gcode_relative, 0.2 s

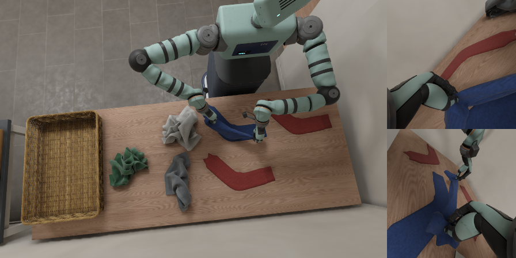R 380 -222 85, 0 1 -100, 73 68 0, 0, tips 14 36 102, 18 48 105, 2 45 104. L 504 -3 87, 0 0 -100, -100 -5 0, 0, tips 14 -38 103, 19 -47 105, 7 -44 104. Base. Camera 650 -328 1186, -20 1 -98, 10 100 -1

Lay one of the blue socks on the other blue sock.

T1 G91 G1 X-11.2 Y-2.4 Z-13.0
T2 G91 G1 X-11.0 Y-2.5 Z-13.3
